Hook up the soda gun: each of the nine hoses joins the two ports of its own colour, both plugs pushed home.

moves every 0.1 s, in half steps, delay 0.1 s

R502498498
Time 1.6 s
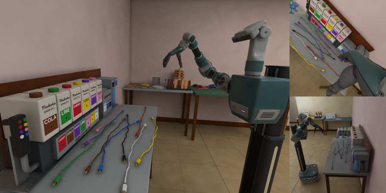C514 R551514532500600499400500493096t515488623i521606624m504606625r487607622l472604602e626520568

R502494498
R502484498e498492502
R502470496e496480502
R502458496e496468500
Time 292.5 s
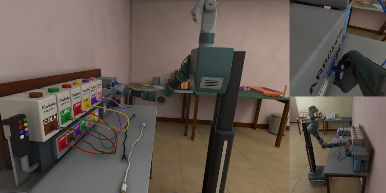C514 R430606566448585494510514599003t516533606i518557610m507545563r490543556l478541551e534571531

R506498498t502496499i500506497m499501507r500498505l501498505
R505494496t501493500i499511498m499501508r500497508l501498508
R515474499t501490502i499511499m500501504
R530456501500498500500t500494501i499508500m500500502r500499505
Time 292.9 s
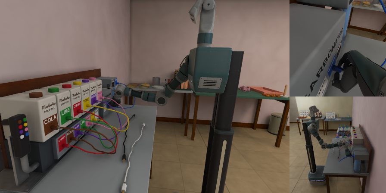C514 R431604566448585493509514599014t517527606i517567608m506545571r490540564l479539558e536573531

R540448500505490492500i500502500m500499503
R544450496513484482500
R536460493516480479500i500499500m500499502
R527476487515478477500
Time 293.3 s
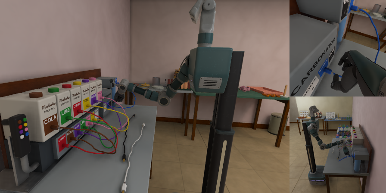C514 R441594566459591495498504600017t517524606i517569607m506544574r490540566l479539559e541574536

R524482489516476475500e506490528
R525484488517476476500
R526484490517478476500t500501500
R527486487517478476500
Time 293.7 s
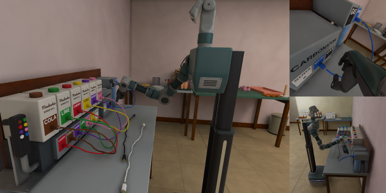C514 R446592564475597501483495598017t517524606i517569607m506544574r490540566l479539559e543572541

R527492487517476476500
R527500487517476476500
R527504487517478476500
R529504487517478476500
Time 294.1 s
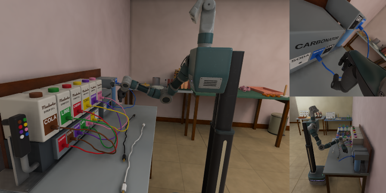C514 R453592562494599512462486591017t517525606i517569607m506544574r490540566l479539559e545571544

R529506487517478476500
R528506485515478477500
R528506485517478476500
R529506487517476476500
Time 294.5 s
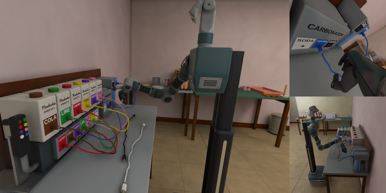C514 R460593560508597525444484581017t517525606i517569607m506544574r490540566l479539559e548571548

R529508487517476476500
R529508487516478475500
R529506487517478476500e510490522
R530506484515478477500
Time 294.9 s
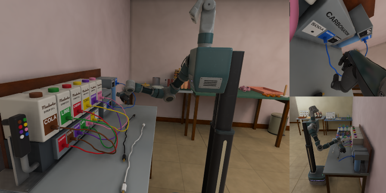C514 R466595558519590539428486568017t517525606i517569607m506544574r490540566l479539559e551569552

R531508486515478477500
R531510486517478476500
R537516484517478476500
R542526482515478477500
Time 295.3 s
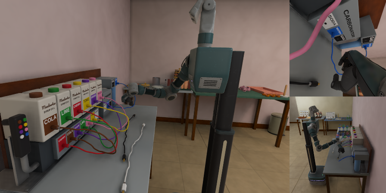C514 R474598555526580554416492553017t517525606i517569607m506544574r490540566l479539559e554569555

R545534483514480480500
R541536484513484482500
R534528487508488488500
R524520491505492492500
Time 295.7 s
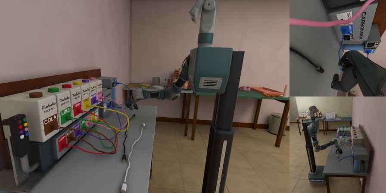C514 R482604553528573562410498543017t517525606i517569607m506544574r490540566l479539559e560569557

R513510495
hold
R501500497
hold
R501500497
R500512500500494500500
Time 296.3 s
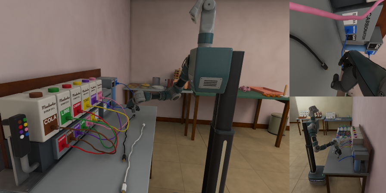C514 R483606553529572563409499542017t517525606i517569607m506544574r490540566l479539559e561570557

R500526504500490500500
R499540509500486500500
R499548509500484500500
R498544507500488500500
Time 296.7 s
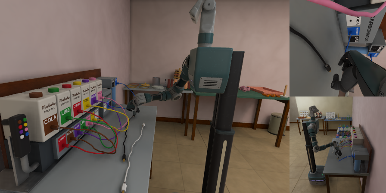C514 R483613554524572566406500534017t517525606i517569607m506544574r490540566l479539559e565569558

R499536503500494500500e506498504
R500526500
R500516500
R502508499
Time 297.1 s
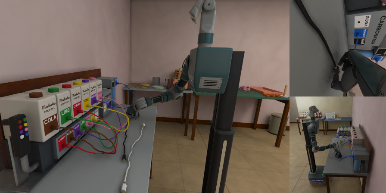C514 R482620555521572567405500531017t517525606i517569607m506544574r490540566l479539559e565570558

hold
hold
R501500497t500502500i500497500
R501502497t500504500i500495500
Rt500504500
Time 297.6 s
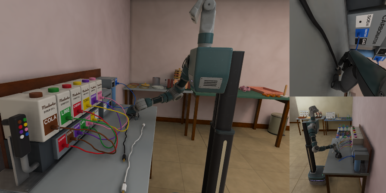C514 R482621555521572566405500531015t517526606i517568608m506544574r490540566l479539559e565570558

Ri501495500
Rt501502500i501495500
Rt501502500i501495500
Rt500503500i500495500
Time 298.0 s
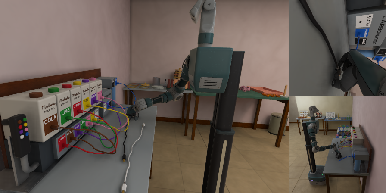C514 R482621555521572566405500530009t517529606i518563608m506543574r490540566l479539559e565570558

Rt500503500i500495500
Rt500502499i500497499
Rt502509495i502490494m500500497r500501498l500500498
Rt502517491i503484490r500500497
Rt503519490i504482489m500500497r500500497l501500497
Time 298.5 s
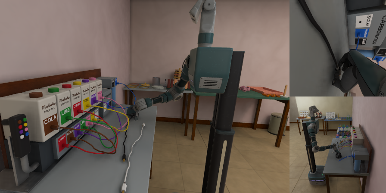C514 R482621555521572566405500530005t517532606i518560607m506543572r490540565l479539558e565570558

Rt502519490i503481489m500500497r500500497
Rm500500497r500500497l501500498
Rm500500497r500500497l500500498
Rm500500497r500500497l500500498
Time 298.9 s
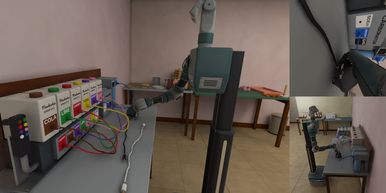C514 R482621555521572566405500530003t518534606i519559607m506544569r490540561l479539555e565570558

R502500499
R502488499i504481488m500500497r500501497l500501498
R503470501
R500448506500498500500t501514492i503484490m500500497l500501498
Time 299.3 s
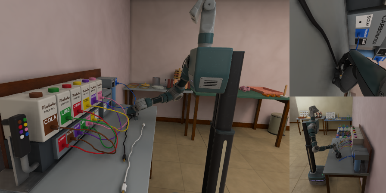C514 R482619555521572566405500530003t518534606i518559608m506544565r491540558l479540553e565569559

R499432515502498499500t500510495i502488494r499501498l500501498
R497422536507496497500t500507496i502491495m500501498
R494418556511494496500r499501499l500501499
R492418567511492496500r500502500e502444551
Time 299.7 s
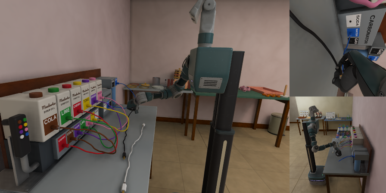C514 R481604562520569569404500528003t518533606i518559608m506544562r490541556l478541551e565562566

R492418569510492494500
R492418567510492494500
R494420567512492493500
R494418567513492495500
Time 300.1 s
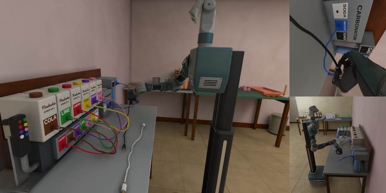C514 R479584579519561577402503521003t518533606i519559608m506545562r490543556l478542550e567550576

R494418567511492496500
R494418569511492496500
R492420569510492494500t499508496i501489494
R492420569510490494500t500511495i502488493
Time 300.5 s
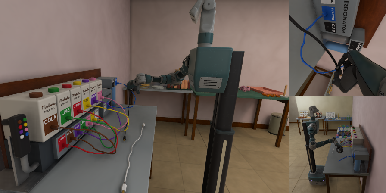C514 R477569593516555582401505516003t518533606i519559608m506545562r490543556l478542550e569539582

R493420567511490496500t500508496i502490495m500501500
R493418567511492496500t500511494i502488493
R493418567511492496500t501513493i502486491
R494420569513492495500t500511494i502488493
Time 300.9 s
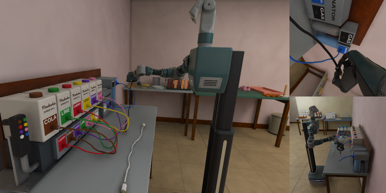C514 R475551609513547587401508510004t518533606i518559608m506545562r490543556l478542550e572529586

R495424564512490493500t500513494i503486492
R490446542509482490500t501515492i504484490
R486474518508474486500t501517491i504483489
R484500498504468483500t501518489i504481487
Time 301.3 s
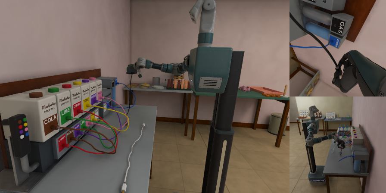C514 R472538621506539592401514500004t518533606i518559608m506545562r490543556l478542551e574522588

R486514486504468481500
R487520482504468481500
R486520480502468482500t501514492i503484490r500500499
R485520482501468480500t500510495i502488493
